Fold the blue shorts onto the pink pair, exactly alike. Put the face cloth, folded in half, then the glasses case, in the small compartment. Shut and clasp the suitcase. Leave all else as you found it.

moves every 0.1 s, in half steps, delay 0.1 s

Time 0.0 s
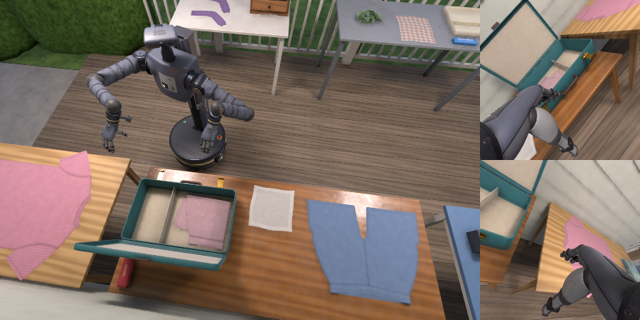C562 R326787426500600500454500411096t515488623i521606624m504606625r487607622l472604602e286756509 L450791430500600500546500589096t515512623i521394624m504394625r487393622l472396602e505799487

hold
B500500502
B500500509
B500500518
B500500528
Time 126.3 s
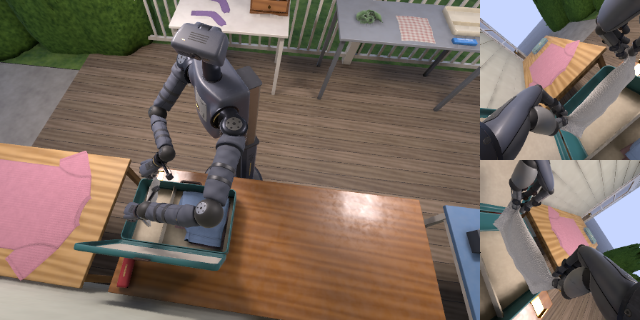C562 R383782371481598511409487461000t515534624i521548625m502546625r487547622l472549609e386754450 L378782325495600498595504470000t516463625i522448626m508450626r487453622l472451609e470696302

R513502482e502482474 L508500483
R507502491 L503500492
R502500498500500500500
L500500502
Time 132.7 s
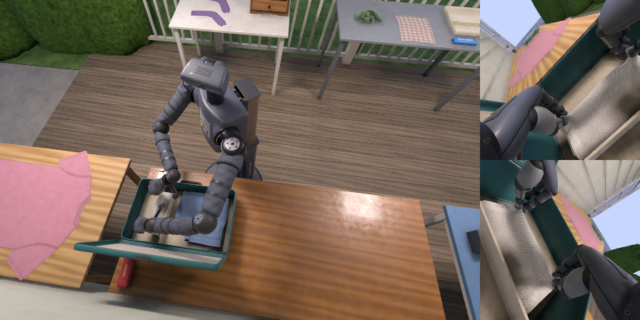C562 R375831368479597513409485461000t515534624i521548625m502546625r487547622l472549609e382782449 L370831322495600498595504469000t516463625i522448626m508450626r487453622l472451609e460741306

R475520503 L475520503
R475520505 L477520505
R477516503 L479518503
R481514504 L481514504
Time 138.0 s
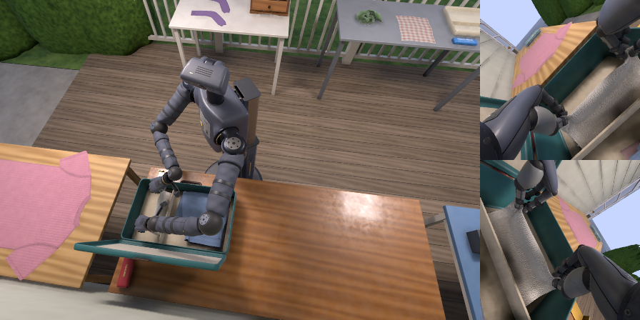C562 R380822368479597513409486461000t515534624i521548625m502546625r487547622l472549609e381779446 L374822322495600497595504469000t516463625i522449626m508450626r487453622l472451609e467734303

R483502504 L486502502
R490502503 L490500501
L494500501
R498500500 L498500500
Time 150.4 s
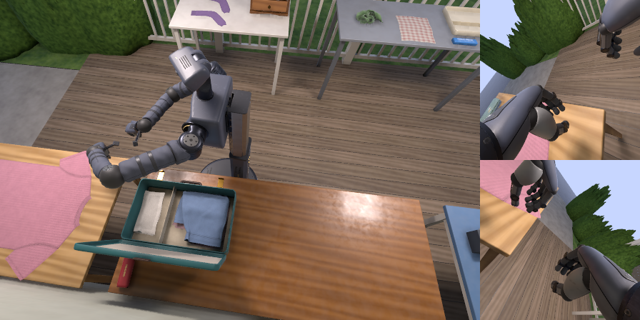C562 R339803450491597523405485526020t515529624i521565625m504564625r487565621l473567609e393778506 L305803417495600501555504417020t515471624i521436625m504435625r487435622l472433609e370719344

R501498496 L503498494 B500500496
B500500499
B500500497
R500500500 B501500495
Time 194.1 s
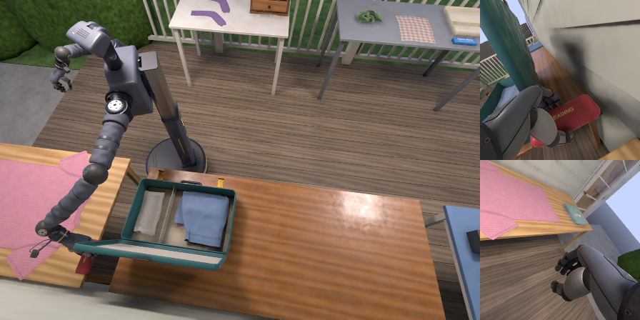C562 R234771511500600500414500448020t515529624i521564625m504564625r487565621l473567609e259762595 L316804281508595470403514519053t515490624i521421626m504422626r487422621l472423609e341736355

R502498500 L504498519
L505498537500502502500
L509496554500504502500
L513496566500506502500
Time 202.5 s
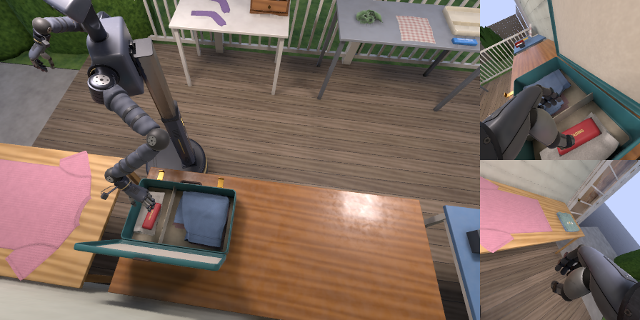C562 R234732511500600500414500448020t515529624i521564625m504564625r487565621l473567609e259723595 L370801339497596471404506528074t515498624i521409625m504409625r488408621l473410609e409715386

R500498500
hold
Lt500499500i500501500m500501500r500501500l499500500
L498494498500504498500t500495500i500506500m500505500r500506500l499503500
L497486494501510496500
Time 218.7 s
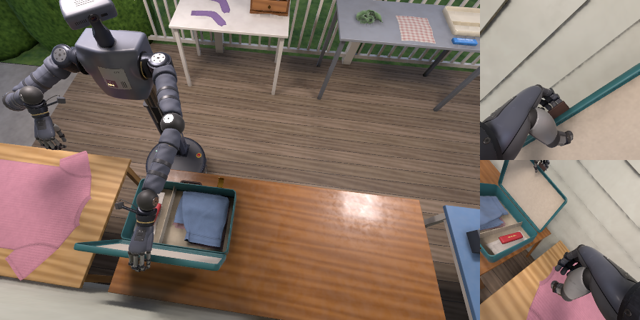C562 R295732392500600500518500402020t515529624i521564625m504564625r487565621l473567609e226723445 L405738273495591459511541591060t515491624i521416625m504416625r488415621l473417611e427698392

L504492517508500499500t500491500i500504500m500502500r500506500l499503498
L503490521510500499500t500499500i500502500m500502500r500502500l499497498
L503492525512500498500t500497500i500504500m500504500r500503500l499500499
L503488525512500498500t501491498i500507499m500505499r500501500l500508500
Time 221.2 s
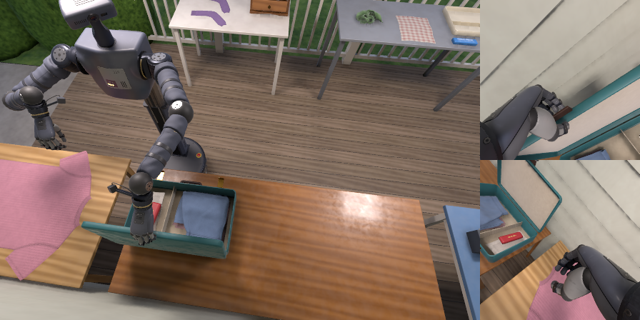C562 R295732392500600500518500402020t515529624i521564625m504564625r487565621l473567609e226723445 L408730295499600494512506599024t515471624i521435626m504429625r488434622l473433609e439685397

L503498510t503474488i499513495m500508497r500502499
L500498512t502480491i499515496m500510498r500504499l500501500
L500498514498500500500t501486494i499515496r500505499l500505500
L502498516i500516495m500507499l500506500
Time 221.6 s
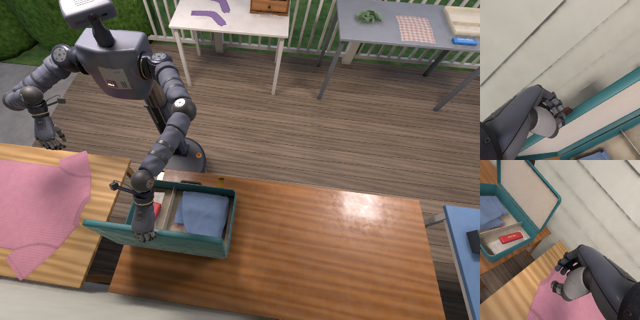C562 R295732392500600500518500402020t515529624i521564625m504564625r487565621l473567609e226723445 L408730296499600493512507599001t517454618i520438623m504437623r487436621l473432609e442684399

L503500521496500501500t502483492i500518494m500508498l500507500
L504502527494500501500t502484493i500516494m500507498r500502500l500505500
L505504535494500501500t502487494i499514495m500506498
L506506543492500501500t501490496i499511496m500504499r500501500
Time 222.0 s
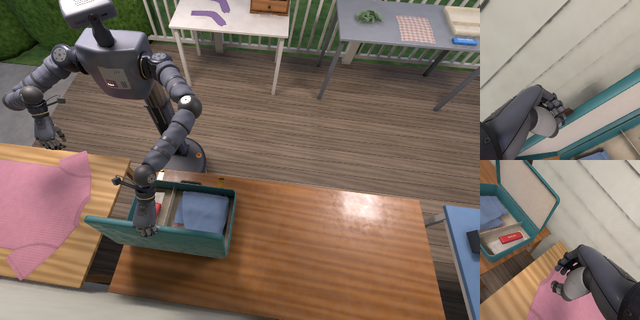C562 R295732392500600500518500402020t515529624i521564625m504564625r487565621l473567609e226723445 L408730300498599489512511599001t516456620i521441624m504440624r487438621l473440609e448683402

L507508551490500501500t500494498i499508497m500503499
L507512555490500501500t500498500i500507498m500502500
L507514555490500503500t500500501i500505499m500501500r500499500
L507516553490500503500t500501501i500504499m501500500r500501500e545504542
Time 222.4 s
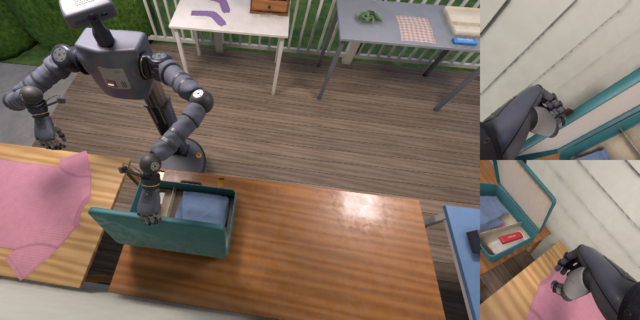C562 R295732392500600500518500402020t515529624i521564625m504564625r487565621l473567609e226723445 L410731311498598481512519597002t516457621i520441624m504440624r487439621l473441609e459684410

L507518553490502501500m500501500l500502500
L507520553490502501500t500501500i500501500r501500500
L507520551488500502500t500502500
L507522551488500502500t500503501i500500501
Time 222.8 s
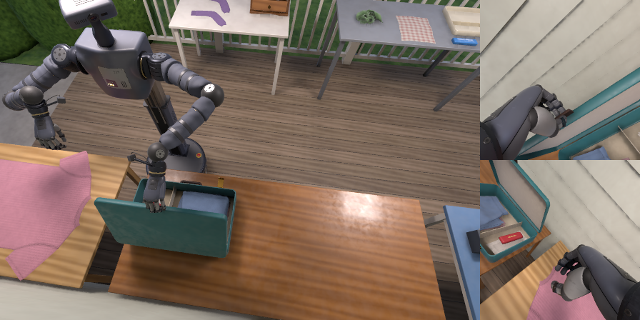C562 R295732392500600500518500402020t515529624i521564625m504564625r487565621l473567609e226723445 L411734322497596473512528595004t516460622i521442624m504440625r488439621l473442609e468686420

L507522551490500503500t500503501r499499500
L507524549490500501500m500499500
L505524549488500500500t499504501i500498500m500498501r499500500l500494500
L505526549488500502500
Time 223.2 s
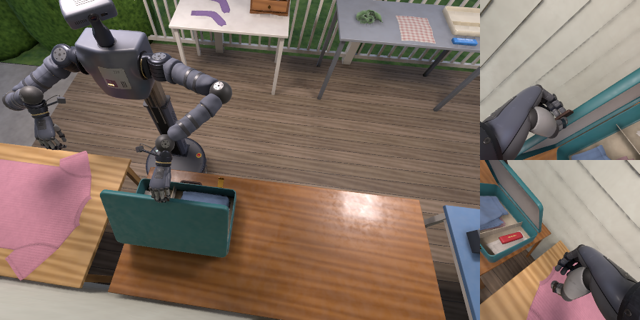C562 R295732392500600500518500402020t515529624i521564625m504564625r487565621l473567609e226723445 L413739333495593464512536592007t516463623i521441625m504441625r487438621l473443609e475691429

L506528547488500502500
L506530547490500501500
L506532545490500501500
L504532543488500502500
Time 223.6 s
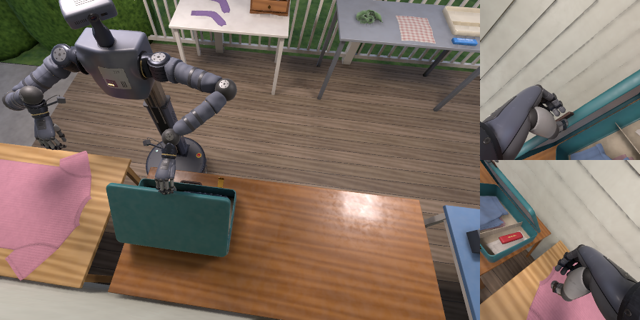C562 R295732392500600500518500402020t515529624i521564625m504564625r487565621l473567609e226723445 L414745343495589456511545589013t515467624i521440625m504439625r487438621l473437609e480696438

L504532541490500503500
L505528535490500501500
L502524527492500501500
L501518520494500501500
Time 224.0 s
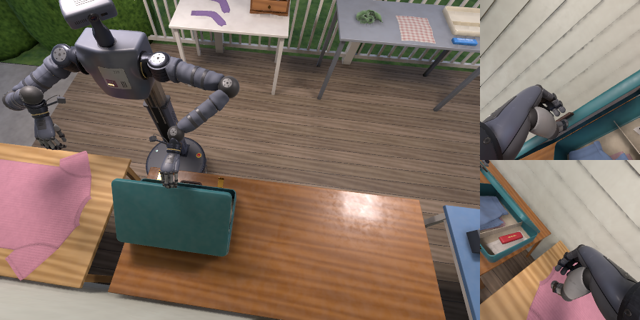C562 R295732392500600500518500402020t515529624i521564625m504564625r487565621l473567609e226723445 L415751352494585448510552585013t515468624i521440625m504439625r487438621l473437609e482699444

L501510510t501499500
hold
hold
L501508508498500500500
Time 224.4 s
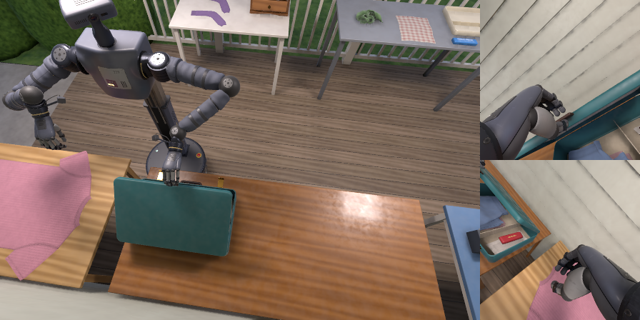C562 R295732392500600500518500402020t515529624i521564625m504564625r487565621l473567609e226723445 L415754354493584446510555583014t515468624i521440625m504439625r487438621l473437609e483700446

L502516516496500499500
L504526527494500501500t500499500
L506534533490500501500
L505540537488500500500
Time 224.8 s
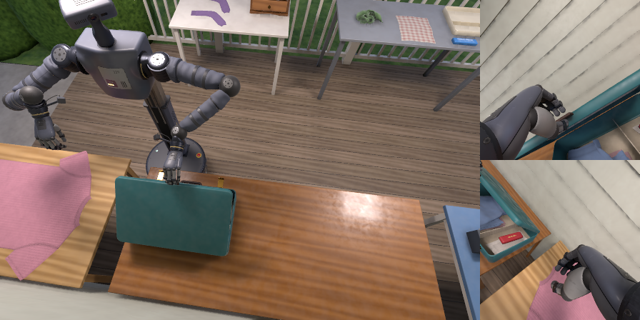C562 R295732392500600500518500402020t515529624i521564625m504564625r487565621l473567609e226723445 L416757357493582443510557582014t515468624i521439625m504439625r487438621l473437609e483701447

L503542537488500502500
L503546535490500503500t500498500
L504546533488502500500e494514487
L504548533488502500500
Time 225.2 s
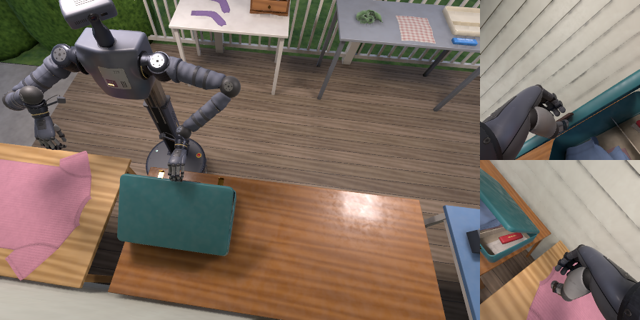C562 R295732392500600500518500402020t515529624i521564625m504564625r487565621l473567609e226723445 L417766365492577436509564576014t515468625i521439625m504439625r487438621l473437609e483704448

L504548531488500502500
L504552531490500503500
L502552527488500500500t500498499
L503552525488500500500t500497499
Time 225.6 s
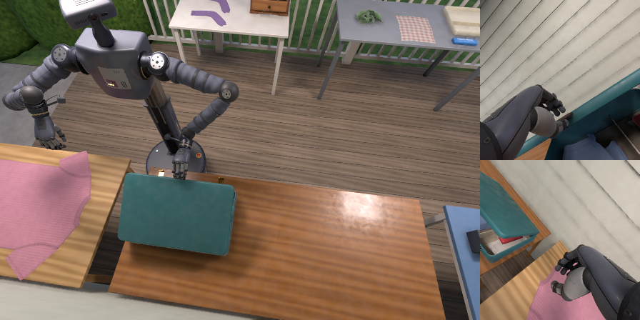C562 R295732392500600500518500402020t515529624i521564625m504564625r487565621l473567609e226723445 L417776372491570430508571570014t515468625i521439625m504439625r487438621l473437609e482708444

L503552525488500500500
L503552523488500500500
L501554520488500502500
L502556518488500502500
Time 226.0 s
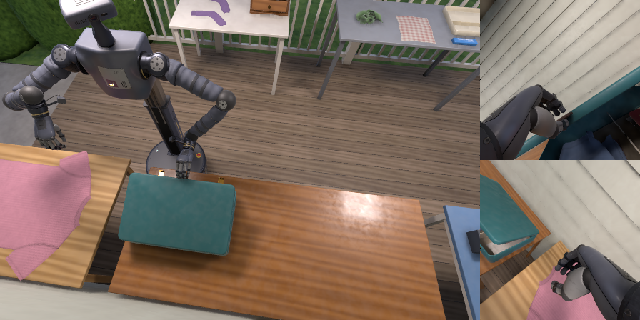C562 R295732392500600500518500402020t515529624i521564625m504564625r487565621l473567609e226723445 L418787377490563423508577563013t515467624i521439625m504439625r487438621l473437609e478717439

L502556516490500501500
L502556514490498501500
L500556512488498500500
L498552512488500500500
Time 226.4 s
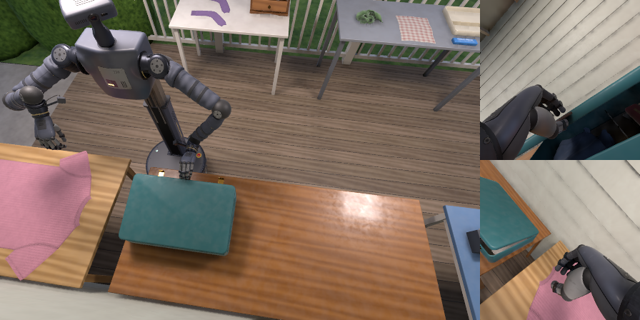C562 R295732392500600500518500402020t515529624i521564625m504564625r487565621l473567609e226723445 L419799381490556418507583556013t515467624i521439625m504439625r487438621l473437609e471729435

L499544508490500501500e475546507
L501536506494500501500e480538511
L501530504496500501500t501498499e485530510
L500522502496500501500
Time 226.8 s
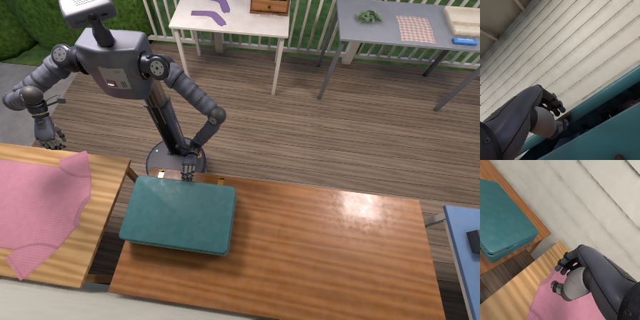C562 R295732392500600500518500402020t515529624i521564625m504564625r487565621l473567609e226723445 L419809382489550414506587549013t515467624i521439625m504439625r487438621l473437609e465739436

L499518504496500499500
L502516502t500501501
L500516502498500500500t500502501
L500514500
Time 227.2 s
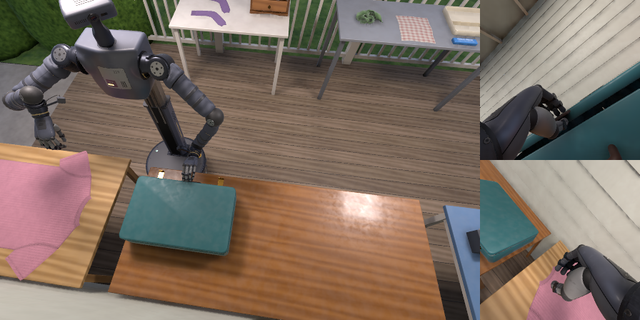C562 R295732392500600500518500402020t515529624i521564625m504564625r487565621l473567609e226723445 L419813383489547412506588546012t515465624i521438625m504438626r487438621l473437609e463743437

L500514500498500500500i501502500m500502499
L500514498m500503499
L500512498502500500500i500504499m501504499
L500510498i500505499m501505499
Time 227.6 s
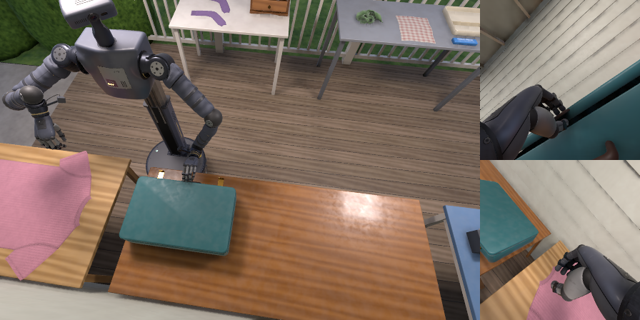C562 R295732392500600500518500402020t515529624i521564625m504564625r487565621l473567609e226723445 L419815383489544411506590544016t515467624i521436626m504436626r487438621l473437609e461746437

Li500506499m501506498
Lm500506498
Li500506498m500507498
Li499506498
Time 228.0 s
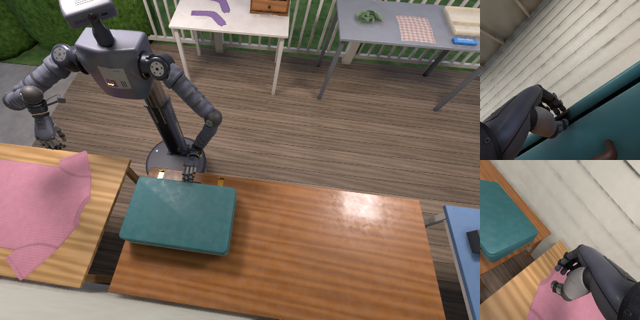C562 R295732392500600500518500402020t515529624i521564625m504564625r487565621l473567609e226723445 L419815383489544411505590544015t515467624i522438626m504437626r487438621l473437609e461746437

hold
R502502498t500503500i500497500m500497500r500496500l500496500 L500506500t500504500i499501499m500501498r500496500l500496500
R508512497500496500500t500504500i500496500m500496500r500495500l500495500 L501506508t500513500i500490499m500495498r501489500l500487500
R517524494500492500500i500496500m500496500l500495500 L502504516t500518500i500482499m500487498r500483500l499484500
R528538490498490500500t500503500i500496500m500496500r500495500l500495500 L503500525i500481499m500486499r500486500l500487500
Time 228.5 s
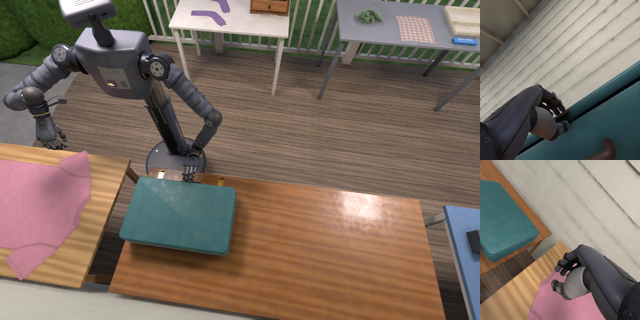C562 R296734392500600500520500402014t515532624i521562625m504561625r487561621l473563609e227724445 L419816384489545411506589545025t515474625i521434625m504435624r488431621l473429609e461746437

R536548489498486500500t500503500i500496500m500496500r500495500l500495500 L502496531i500489501m500486501l500493500e511502524
R542554490498484500500t500503500i500496500m500496500r500495500l500495500 L498496532i500497501m500493502l500497500e511504524
R546558488498484498500t500503500i500495500m500496500r500495500l500494500 L494498527498500498500i500501501
R548558486498484498500t500503500i500495500m500496500r500495500l500495500 L489500521497502495500
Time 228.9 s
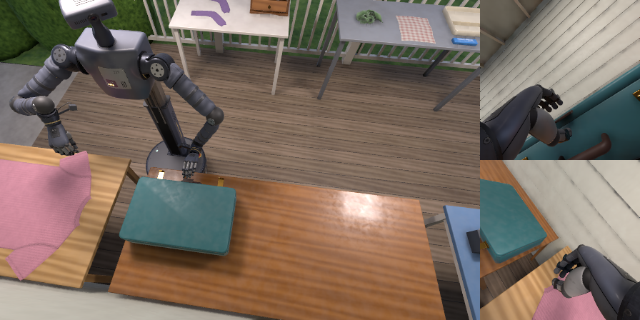C562 R304744389500600499530499405006t515535624i521557625m504557625r487556621l472557609e230729444 L419815390489545412506589545051t515485624i521419625m504420625r487420621l473419609e463746441

R551556485496484499500t500504500i500495500m500496500 L483504520499504496500i500501500
R551556485496486499500t500504500i500496500m500496500 L477504519499504496500
R553556485498486498500t500504500i500497500m500497500 L473504521497502494500
R552554487498484498500t500504500 L471504518497502494500
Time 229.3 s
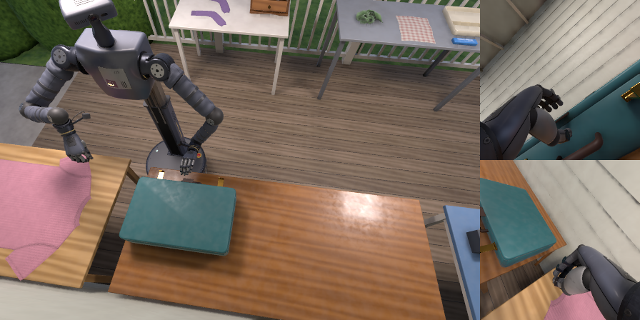C562 R315757386501600498541498409000t515539624i521552626m504552625r487551622l472553609e236737442 L415816394489544411510590543050t515486624i521420625m504420626r487420621l473418609e462748442

R550554487498484500500t500504499i500496499 L468506516497504495500e490516517
R551554485498486500500t501515494i499490496m501496498 L464506515497504495500
R553554485496486497500t502519492i499488495m501495498 L464506515499502494500
R554554485496484497500t501509497i499494497m500497499 L462506515499502494500
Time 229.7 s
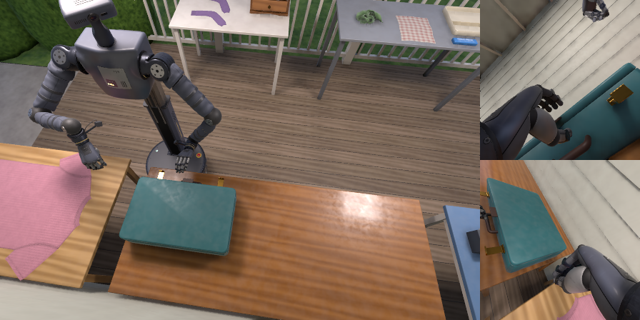C562 R327769383502600497551496414000t515543624i521551626m504550625r487551621l472553609e243743440 L407817398489543410515590541050t515486624i521421625m504420626r487420621l473418609e459752445

R553554485498484498500t501502500i499497499m500499500 L458506514497504494500
R554552485498484498500t501501499i500498499 L454508514495504493500
R557550484498484498500 L449510515495504491500
R557550484498484500500i500497499 L444512514495506489500
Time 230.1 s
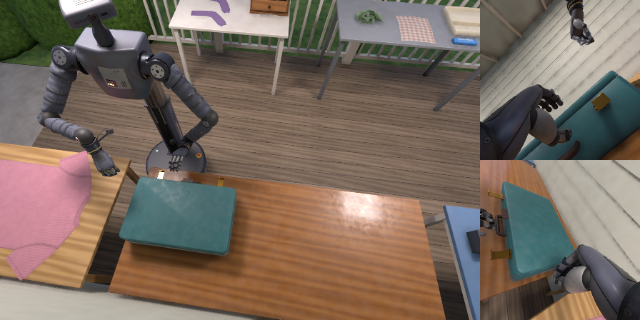C562 R339780379504600496561495421000t515542624i521551626m504550625r487551621l472553609e251749438 L398819401489541409521590538050t515486624i521421625m504420626r487420621l473418609e455756445

R557550484498484500500 L442514514495506489500
R555550483498484498500 L442514514495504489500e462526495
R553552485498486498500 L444512513495504491500e462524495
R548556486498486498500 L451510507497504492500e466518495
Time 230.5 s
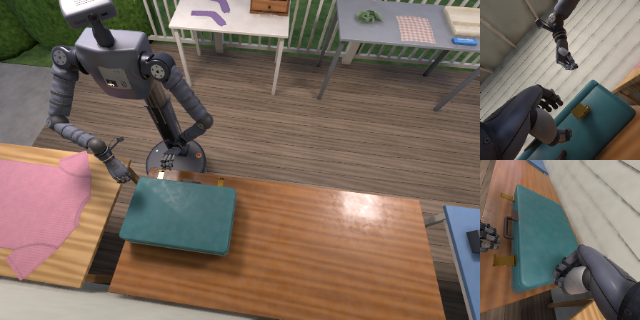C562 R351792376505600496570494429000t515541623i521551626m504549625r487551621l472553609e261752434 L385821404489538408529589534050t515486624i521421625m504420626r487420621l473418609e447762445

R544558488498486498500 L457510502497504492500
R534558490498490498500 L467508489
R523554495498494500500 L477504477
R512546498 L486502468
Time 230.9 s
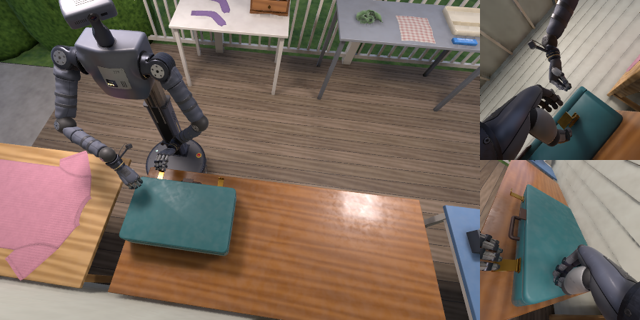C562 R360804373506600495576492435000t515541623i521551626m504549625r487551621l472553609e269755433 L377823403489537408534589531050t515486624i521421625m504420626r487420621l473418609e440765444

R504536501e508506501 L492500469
R498522500 L497500479
R498506500
hold
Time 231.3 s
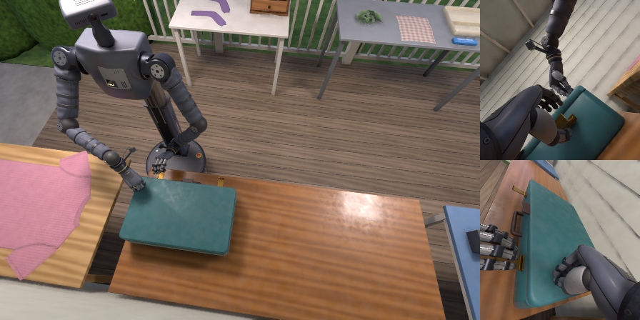C562 R361811373506600495576492436000t515541623i521551626m504549625r487551621l472553609e272756433 L375824398489537408534589532050t515486624i521421625m504420626r487420621l473418609e439765442

hold
hold
hold
R500504500 L500494500
R500510500 L500488500
